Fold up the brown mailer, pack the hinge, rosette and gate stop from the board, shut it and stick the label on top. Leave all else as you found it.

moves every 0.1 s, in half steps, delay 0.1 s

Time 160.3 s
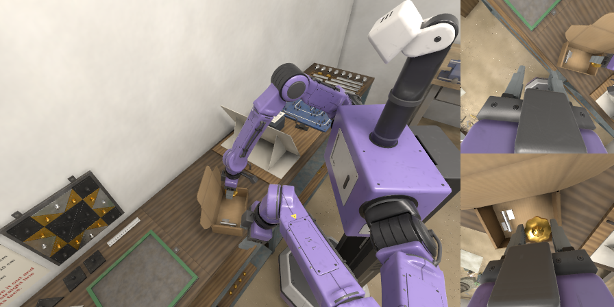C546 R480723400484599503518500598053e533599410 L493671326457590504510500600050e548612247

hold
hold
hold
R498534501
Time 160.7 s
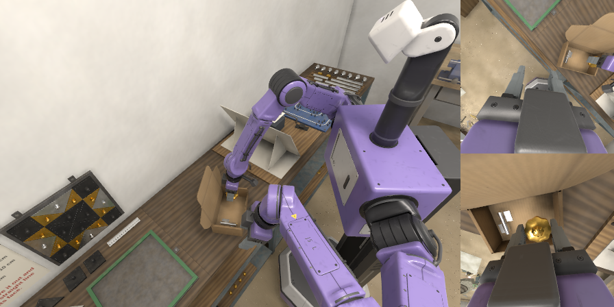C546 R480724401483598503518500598053e533599409 L493671326457590504510500600050e548612247

R498566501
R500598500
R500604500
R501588502
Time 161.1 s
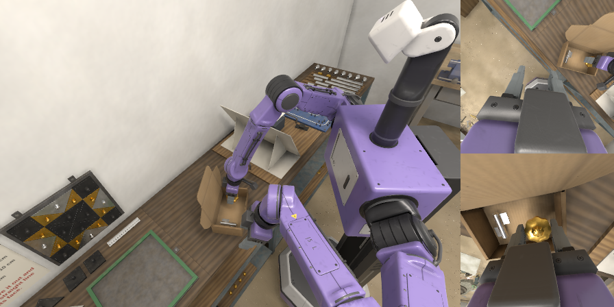C546 R479734401483599503518500598053e528609408 L493671326457590504510500600050e548612247

R502566499
R502536499
R502518499500498500510
R501504502500498500508
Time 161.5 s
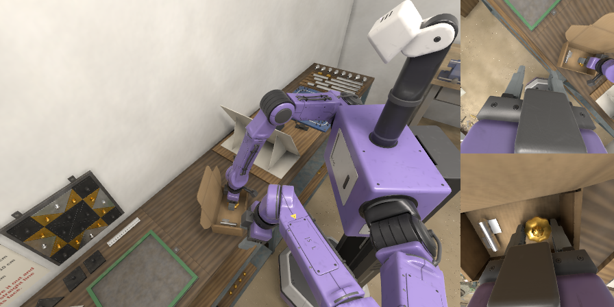C546 R479745401483599503518500598057e526616406 L493671326457590504510500600050e548612247

R501502502
hold
hold
hold
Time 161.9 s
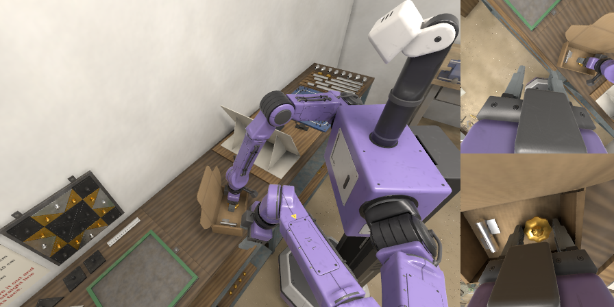C546 R480745401483599503517500598061e526616407 L493671326457590504510500600050e548612247

hold
R500454500
R500410500
R497368502500502500500
R498350504498504497500
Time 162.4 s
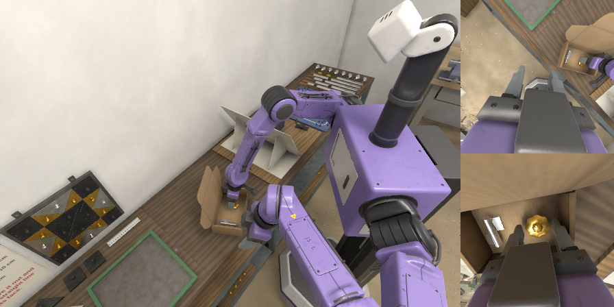C546 R479735401483598503517500598061e529607408 L493671326457590504510500600050e548612247

R495340510498506494500
R491334515496508491500e557398561
R489330519497508488500
R487328523496510486500
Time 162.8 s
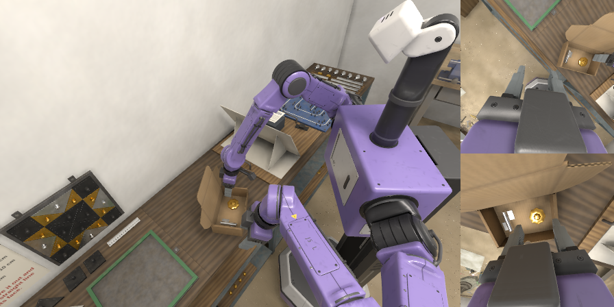C546 R478709403486599502521501598061e538591415 L493671326457590504510500600050e548612247

R486334530496510486500
R490344540496510486500
R493362555497508488500
R497380572498508487495
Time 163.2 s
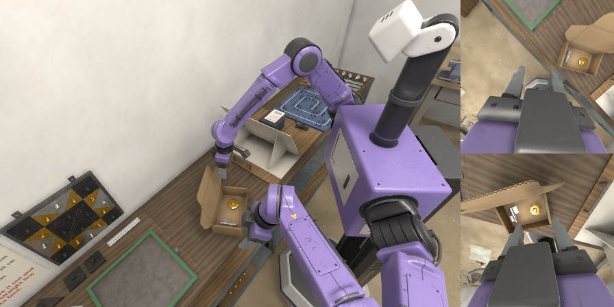C546 R476684408493600501526501596061e547581424 L493671326457590504510500600050e548612247

R498400592497508488500
R502420609498508489495
R504440627499508491500
R508456640499506491495
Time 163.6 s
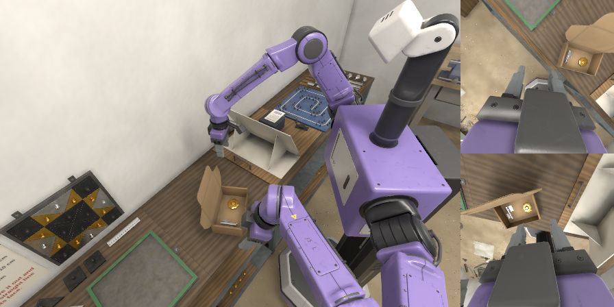C546 R476670424499600500531501595052e552577434 L493671326457590504510500600050e548612247

R513472654499506491500
R516482664497506492496
R524490668497506492500e517512584
R533494667498506494500e520514582
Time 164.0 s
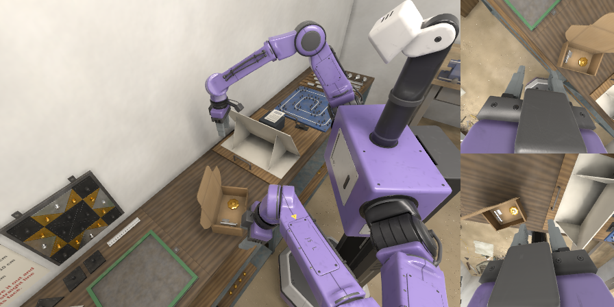C546 R479666449503600498534501594043e554578447 L493671326457590505510500600050e548612247

R544496662500506493500e527512578
R554498659501506494500e535510572
R568498651501506497500
R580500648502506499497
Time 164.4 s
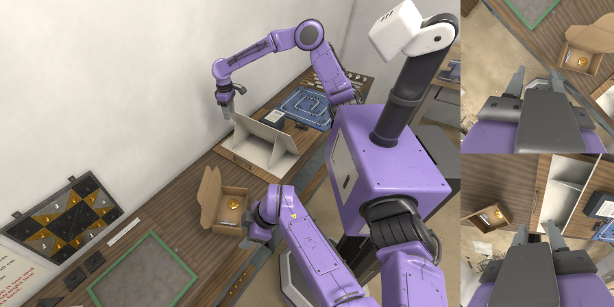C546 R486665474506600497537501593043e559580459 L493671326457590504510500600050e548612247

R595502641503506501500
R605504635503506501500
R616510622501506502500e576492532
R624518610501506502500e560482504
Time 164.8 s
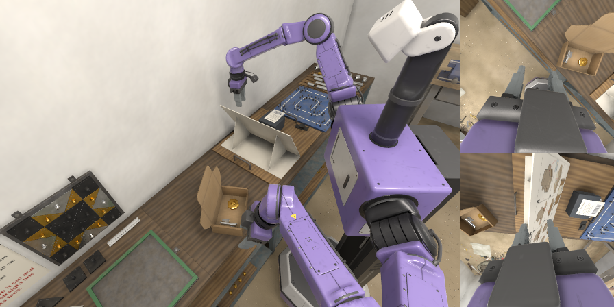C546 R502666496505600497540501592040e571580467 L493671327457590504510500600050e548612247

R632530593503506501500e543474474
R640538578504506502500e529470460
R646548562504506502500e515470454
R653554551504508502500e510474460
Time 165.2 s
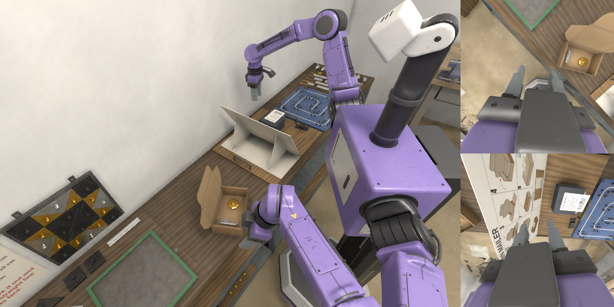C546 R523672510504600498543500590040e577576463 L493671326457590504510500600050e548612247

R657560546504508502500e506482472
R659564542502508503500e507492486
R658564540501508502500e508500502
R657566538501508502500e508508516
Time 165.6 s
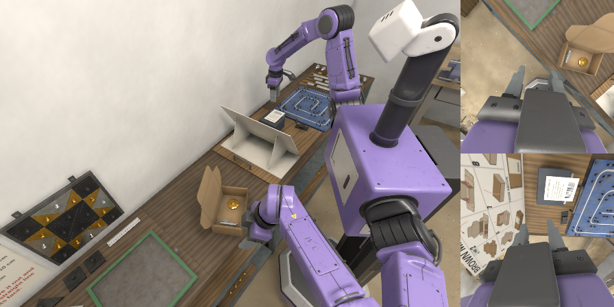C546 R548682517501600498547501589040e579574461 L493671326457590504510500600050e548612247

R654568538503508501500e499514527
R648572537503508501500e491524537
R641576532503506501500e486532548
R630582530503506501500e489542560
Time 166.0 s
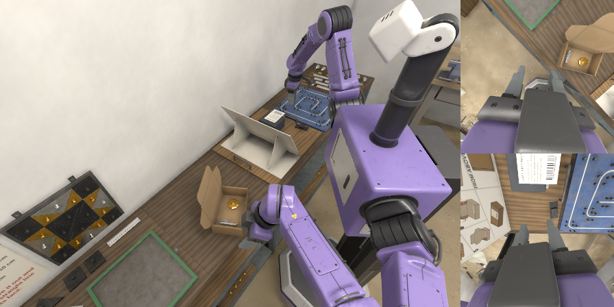C546 R572693522500600499550501586040e579577466 L493671326457590504510500600050e548612247

R615594523e488552570
R599604516e490564576
R578618506e488574580
R558620500e490580576
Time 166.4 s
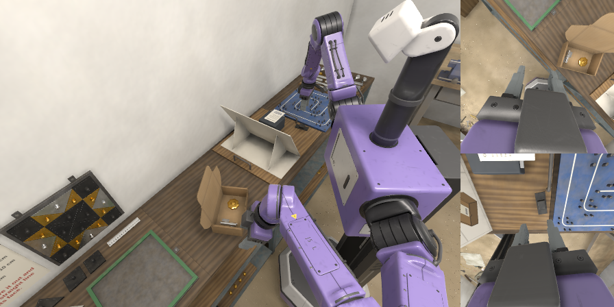C546 R589709525500600500552500585040e578586477 L493671326457590504510500600050e548612247

R536592496e493562555
R517554496
hold
hold
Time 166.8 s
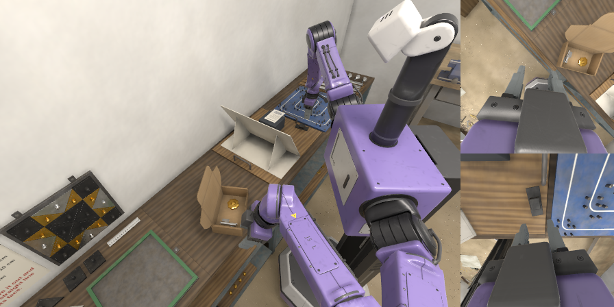C546 R594720525500600500552500586040e577594484 L493671327457590504510500600050e548612247

hold
hold
hold
R488536508500502500500
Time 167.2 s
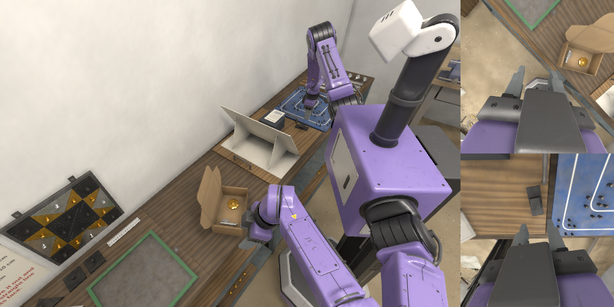C546 R593720525500600500552500586040e577594484 L493671326457590504510500600050e548612247

R478570514500504500500
R470598517500506500500
R469604518
R477590513
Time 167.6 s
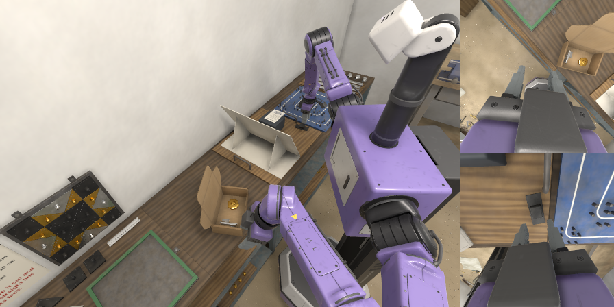C546 R590733527500600500554500584040e577603491 L493671326457590504510500600050e548612247

R486568507
R495538503
hold
R500504500
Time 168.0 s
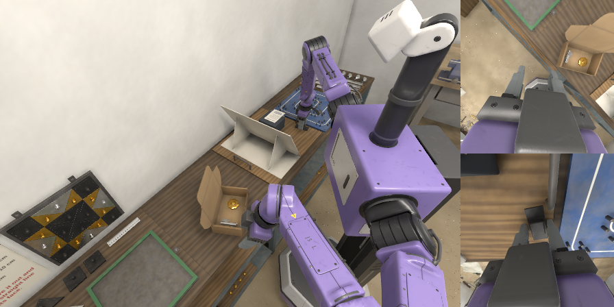C546 R588741528500600500554500584040e577610494 L493671327457590504510500600050e548612247

hold
hold
R500500500500502500481
hold
hold
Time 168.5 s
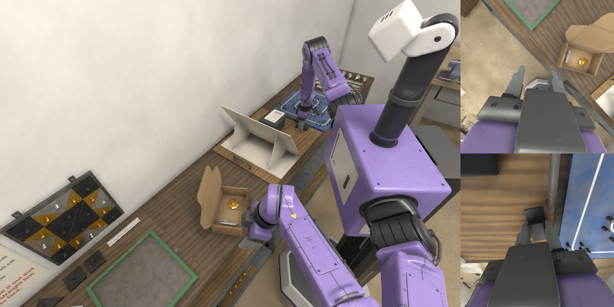C546 R588742528500600500555500584027e577610494 L493671327457590504510500600050e548612247

hold
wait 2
R506468494
R512436490
R515406486
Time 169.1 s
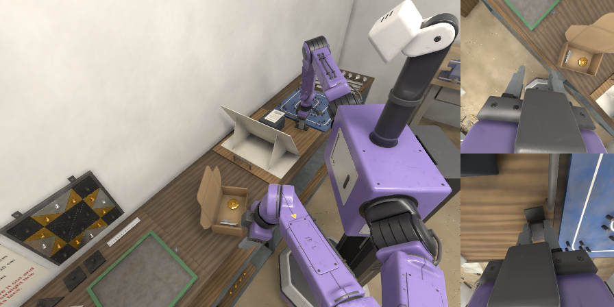C546 R589738528500600500555500584027e577607493 L493671327457590504510500600050e548612247

R512388485
R500368486e471410430
R483352489e459406415
R459346489e449410400
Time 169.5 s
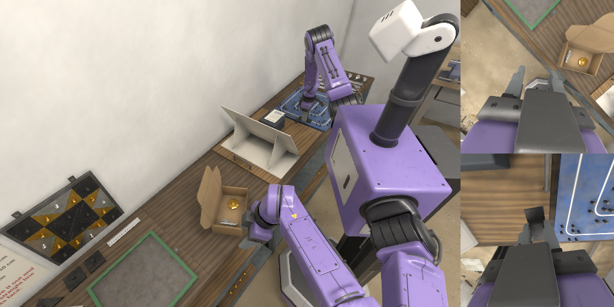C546 R589719526500600501555500584027e574593483 L493671327457590504510500600050e548612247

R439352483500498500500e444420393
R414366475500496500500e444434389
R396380465498494501500e444448389
R377396459497492499500e445460388
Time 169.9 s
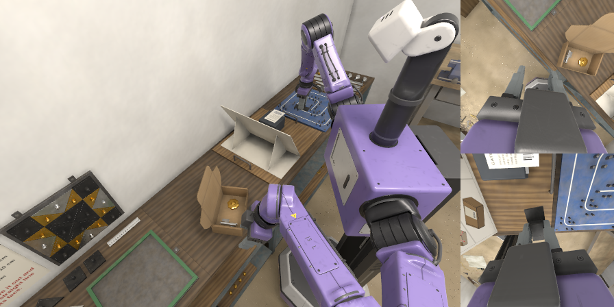C546 R578697523500600501554499584027e565581466 L493671326457590504510500600050e548612247

R367406453497492499500e449470390
R357414450499492498500e456478393
R351416447500492500500e462484398
R348418447500490500500e466492405
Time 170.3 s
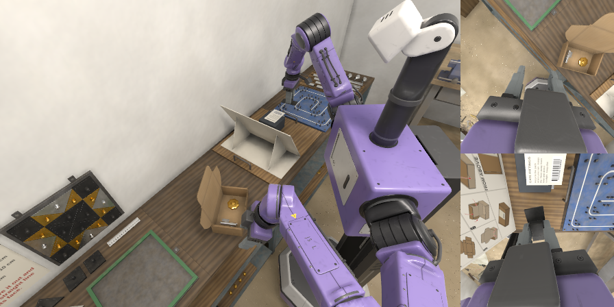C546 R556682516500600501550499586027e558577448 L493671327457590504510500600050e548612247

R346420443498490501500e470496414
R348426439498490501500e476502423
R351434430498492501500e480504429
R355446418498490501500e483506430
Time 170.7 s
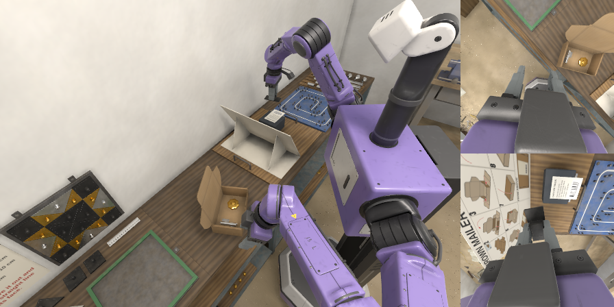C546 R533670507500600500546499589027e553576435 L493671327457590504510500600050e548612247

R363458403498490501500e483508430
R369470387498488501500
R376482376500488500500
R384492363500488500500e502508437
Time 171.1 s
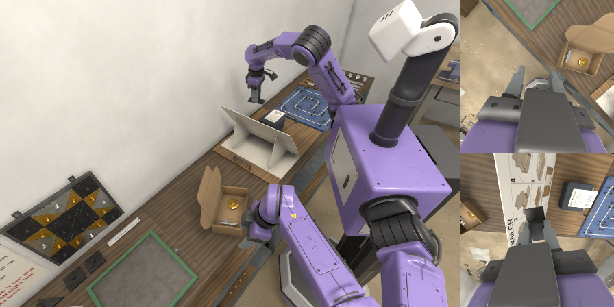C546 R512665491500600500541500591027e551578423 L493671327457590504510500600050e548612247

R394498357498490501500e513500451
R406500349497490499500e529486471
R419500343498490501500e537478490
R430500338498490501500e538476499
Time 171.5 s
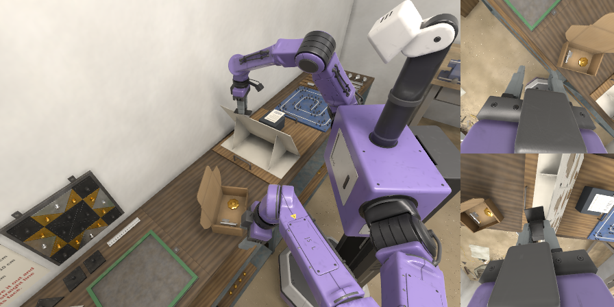C546 R496665468501600501536499593027e554577417 L493671326457590504510500600050e548612247

R441502333498490501500e534480501
R449502328498490501500e527484509
R456504323498488501500e519490507
R461504320498488501500e509494511
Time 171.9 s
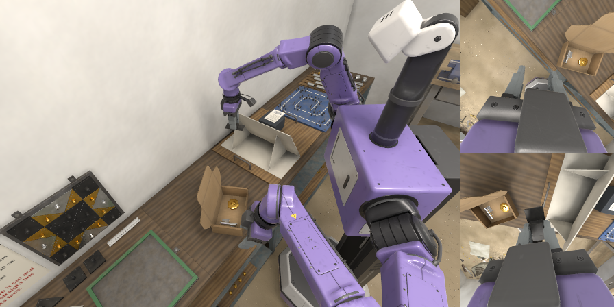C546 R487665442501600501531499595027e559574416 L493671326457590504510500600050e548612247

R465506319498490501500e497500507
R469510324498490501500e483506511
R470514331498490501500e471514507
R474526343497490502500e460522505
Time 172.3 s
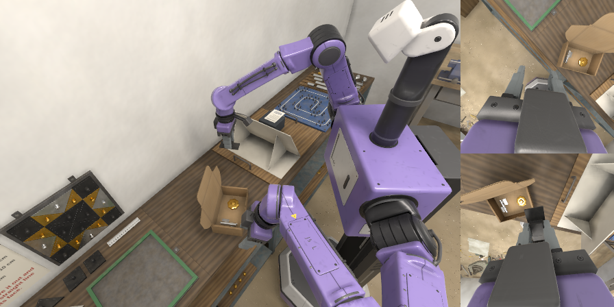C546 R482667415501600501525498597027e557575417 L493671326457590504510500600050e548612247

R476538358496490501500e451530498
R479554377496492501500e447538492
R483570397498492501500e443544490
R485586419e442548488
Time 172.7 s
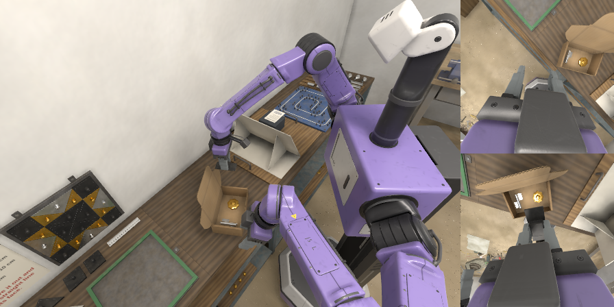C546 R478675395501600501520499598027e549580416 L493671326457590504510500600050e548612247

R489602436e441552486
R493616457498498501500e439558495
R497630473e439564495
R498640487e436572501
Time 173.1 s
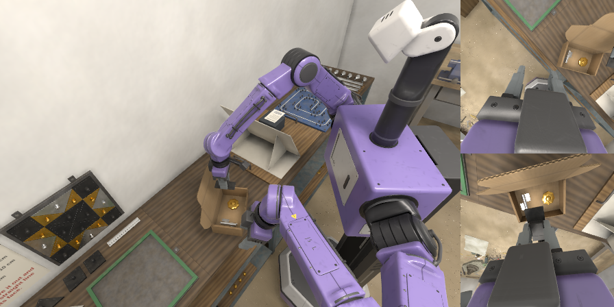C546 R477692387500600501519499598027e540589414 L493671326457590504510500600050e548612247

R500648493498498501500e436580501
R501650497e440588499
R501644497498498501500e445590503
R502604499e460570505
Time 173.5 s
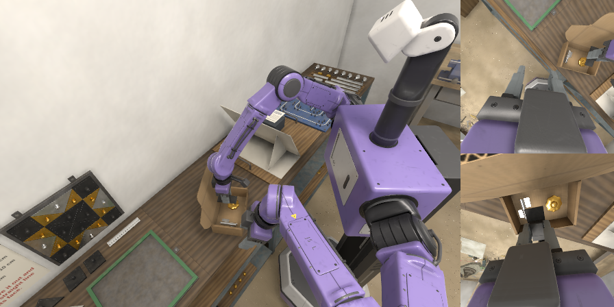C546 R477715386501600501518499598027e530602414 L493671326457590504510500600050e548612247

R499558498
hold
hold
R502500499
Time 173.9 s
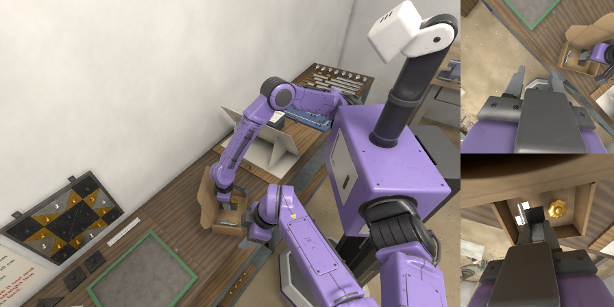C546 R477723386500600500518500598027e527607415 L493671326457590504510500600050e548612247

hold
R500518500
R500550500
R501580502
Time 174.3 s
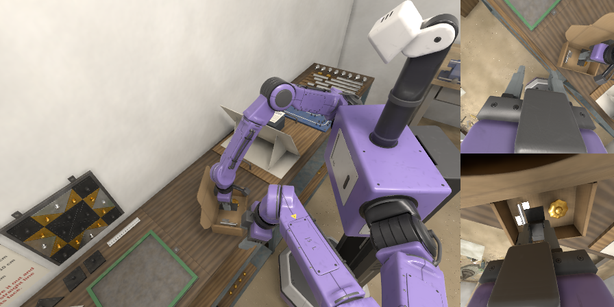C546 R477725386500600500518500598027e526609414 L493671326457590504510500600050e548612247

R501602502e472578494
R500596500e474578500
R500578500e481566503
R500550500
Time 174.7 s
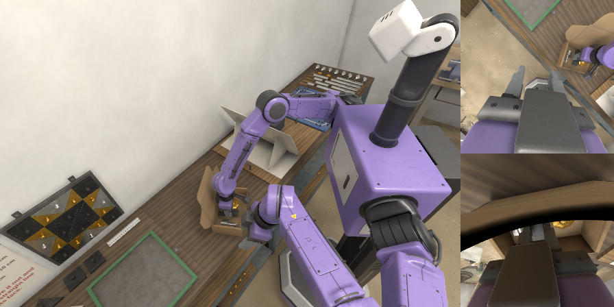C546 R477740386500600500518500598027e522621414 L493671326457590504510500600050e548612247

R501526502
R503510501500500500510
R502502499500500500508
hold
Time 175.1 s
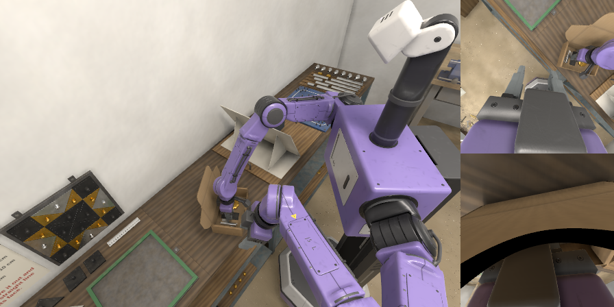C546 R477744386500600500518500598035e522624414 L493671326457590504510500600050e548612247

R500500500
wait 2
R500464500 L477512515490522507500
R500428500 L455526530480546513500
R500394500 L441534541470566517500
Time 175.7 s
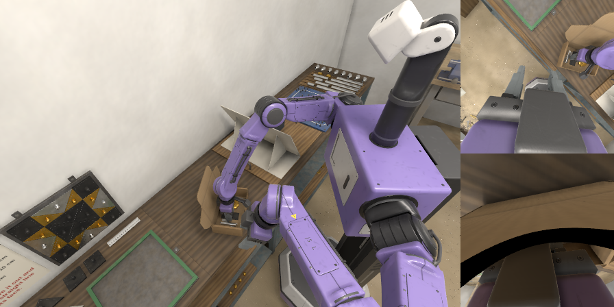C546 R477742386500600500518500598035e523620414 L492672327456590505515502599050e546612248

R501382502500496500500 L442534543469572518508
R500370500494476502500 L450530537468576521500
R501362497489454502500 L460526534468576521507e472522511
R499352496486434504500 L468524528468576521500
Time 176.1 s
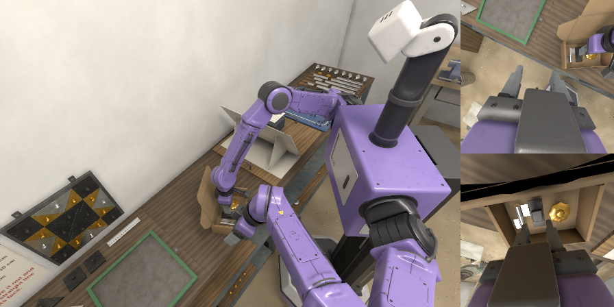C546 R477723386499600499512501599035e527606419 L483677334450586508550521584064e539612253

R501348494483424504500e534430600 L474522526468576521506
R496348498482420505500e534446602 L478520524468576521500
R494354502482420505500e529464603 L479520523468576521500
R485368510483420507500 L479520523468574521500
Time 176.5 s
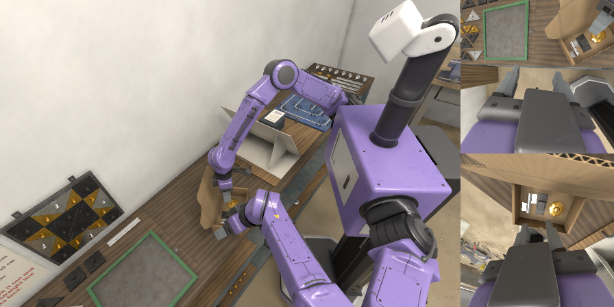C546 R477699385499599489473510596035e533596434 L478681338445582516575540552070e537616253

R477386515483418507500 L478520524468574521500
R463408527483418507500 L476520525468574521500
R448430537482420505503 L476520525468576521503
R432458549482420505500 L474520526468576521500e489514505
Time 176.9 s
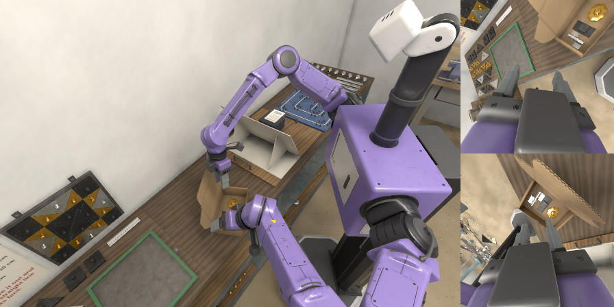C546 R473681387502598480434516573037e534598446 L475684342444579524583555511071e535618253

R420480560482420505500 L474522526468576521500
R410496566483420507500 L475522524468574521500
R412504567484426505500 L475522524468574521500
R435506550489446505500 L475522524468574521500
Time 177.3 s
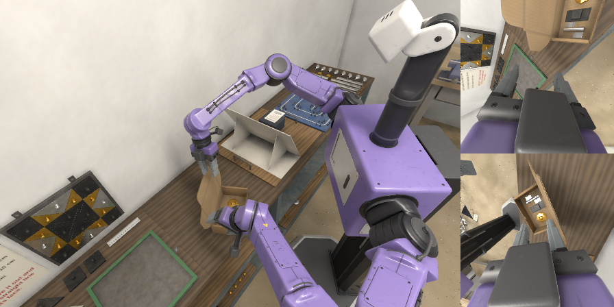C546 R460677396510596473409520536038e527611448 L471688346447578533571562468073e533619255

L476522525467576522500e478502521
R488502510497488502500 L478520524467576522500e478502521
L479520523468576521500e478504521
L479520523468574521500e475502528
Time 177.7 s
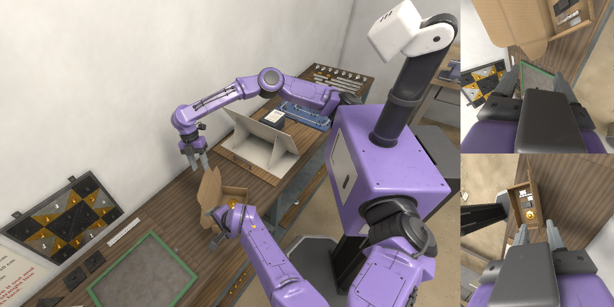C546 R454678402514595471404520518038e525616446 L467691350453579539543559432073e529619259

L477522523468574521500e474506529
L477524523468576521500e474508529
L477522523468576521500e472514530
L478522521468576521500e470520534
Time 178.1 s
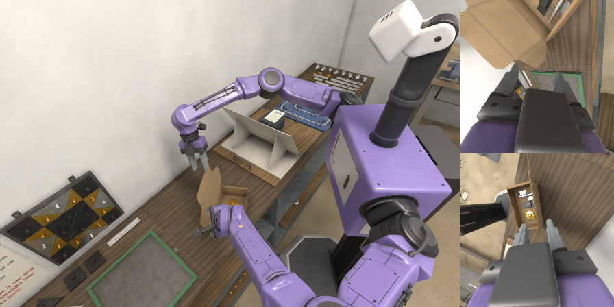C546 R454678402514595471403519518038e525616446 L463695353461582543505548413073e525620263

L478522521467576522500e470522534
R502500499 L477522520468576521500e471524536
L477524520467576519500e470526539
L475524521468574521500e471526540
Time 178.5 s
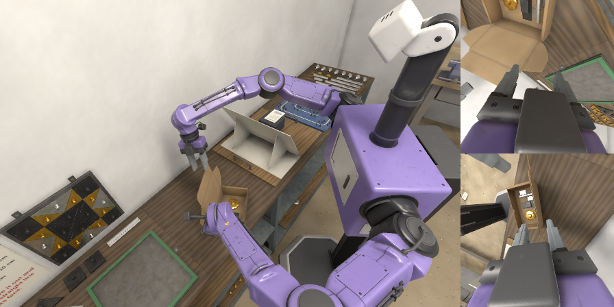C546 R454678401514595471403519518038e525616446 L460698357470585542463530412073e520624269

L477522520470570520500e473526539
L484516513477552515500
L493508507
hold
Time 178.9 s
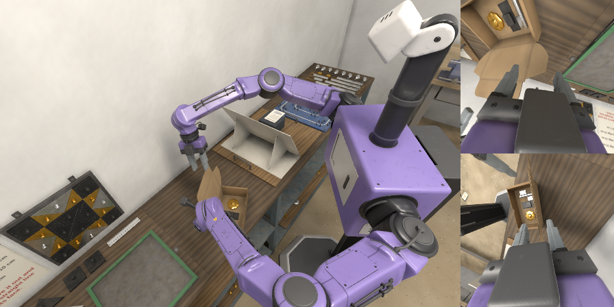C546 R454678401514595471403519518038e525616446 L456702359476589538432513427073e517627274

hold
hold
hold
R504522499500500500495
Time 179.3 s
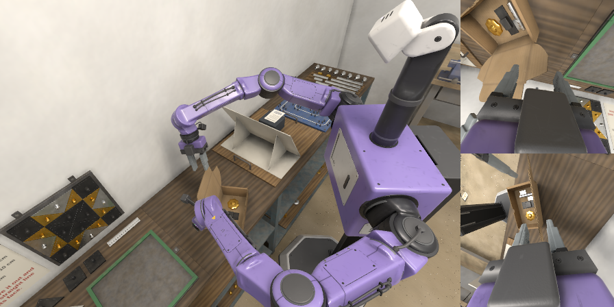C546 R454678401514595471403519518038e525616446 L456702360476589538430511429073e517627274

R511544498501500502491
R515562497501500502493
R517568496501500502491
R517570496e498526518
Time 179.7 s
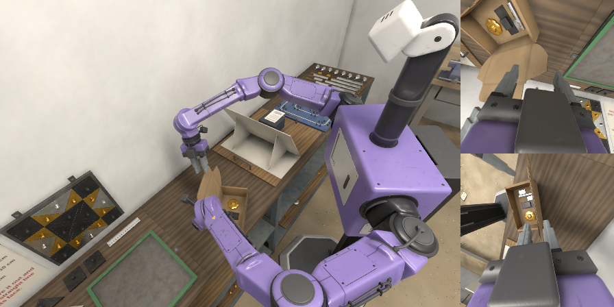C546 R455685401513595472403519518020e525617448 L456702360476589538430511429073e517627274

R515566497e498526516
R511548498
R506526498498500501491
hold
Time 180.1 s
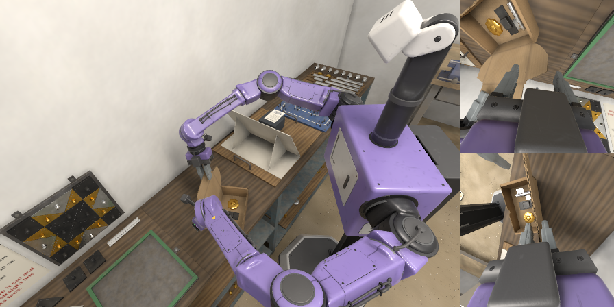C546 R457694401513595472403519518011e524621450 L456702360476589538430511429073e517627274

R502502499500500500495
hold
R500500500500500500497
hold
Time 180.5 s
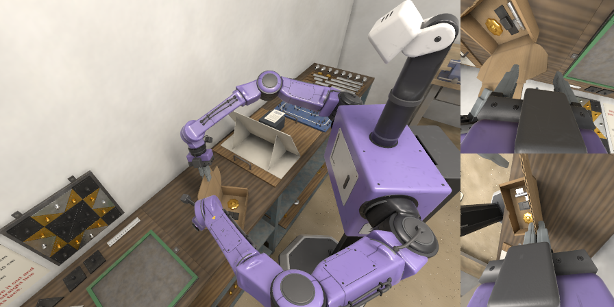C546 R458695400513595471403518518006e524621450 L456702360476589538430511429073e517627274

R503500501502500506500
R509500499506500527500
R518500498511500553500
R527500497515500574500
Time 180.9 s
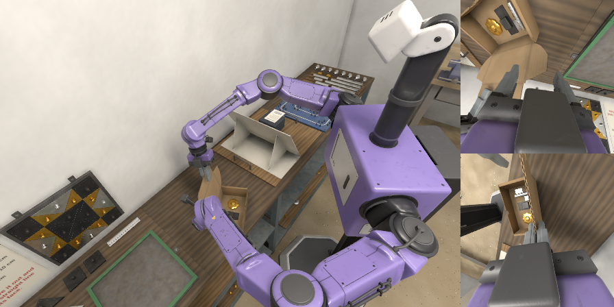C546 R458695400506596472402511518006e527616454 L456702360476589538430511429073e517627274

R531500496517500580500
R528502496513498571500e553402501
R521504496511498553500
R514506496507498541500
